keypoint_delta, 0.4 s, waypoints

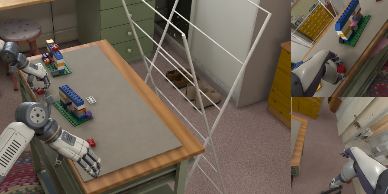R -165 919 858, 0 100 0, 100 0 -9, 96, tips 15 -12 123, 21 106 124, 4 106 125, -13 107 122, -28 104 102. L -444 1184 1578, 1 100 0, -99 1 -13, 27, tips 15 -25 124, 24 -67 125, 6 -67 126, -10 -40 62, -21 -39 56. Base. Camera 1214, 2 61 79, 100 -4 0

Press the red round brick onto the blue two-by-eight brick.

R500500500 L500489500515500502485500498t500495499i500502500m500504499r500499499l500500499 B500500500
